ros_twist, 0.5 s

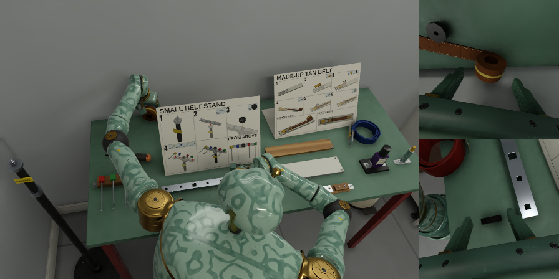R 366 104 44, -32 47 -82, 82 57 0, 62. L 589 607 92, 29 10 -95, -31 95 0, 86. Base. Camera -253 -62 1188, 57 24 -79, 42 -91 3

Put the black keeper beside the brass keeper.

right_twist: {linear: {x: -0.001, y: 0.001, z: -0.009}, angular: {x: 0.00, y: 0.00, z: 0.00}}
right_gripper: {position: 0.062}
left_twist: {linear: {x: 0.000, y: 0.001, z: 0.000}, angular: {x: 0.00, y: 0.00, z: 0.00}}
left_gripper: {position: 0.086}
cmd_vel: {linear: {x: 0.000, y: 0.000}, angular: {z: 0.000}}
